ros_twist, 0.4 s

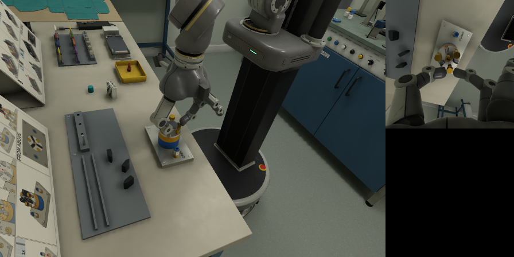R 549 231 938, 0 0 -100, -99 -14 0, 13, tips 0 -19 158, 30 125 157, 0 17 160, -30 124 157. Base. Camera 841 601 1357, -51 -55 -66, -81 56 16

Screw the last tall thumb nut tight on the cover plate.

twist: {linear: {x: -0.002, y: 0.000, z: -0.001}, angular: {x: 0.00, y: 0.00, z: 0.00}}
gripper: {position: 0.007}
thumb: {thumb_x: 0.000, thumb_y: 0.012, thumb_z: 0.000}
index: {index_x: 0.000, index_y: 0.000, index_z: 0.000}
middle: {middle_x: 0.000, middle_y: -0.013, middle_z: 0.000}
ring: {ring_x: 0.000, ring_y: 0.000, ring_z: 0.000}
cmd_vel: {linear: {x: 0.000, y: 0.000}, angular: {z: 0.000}}
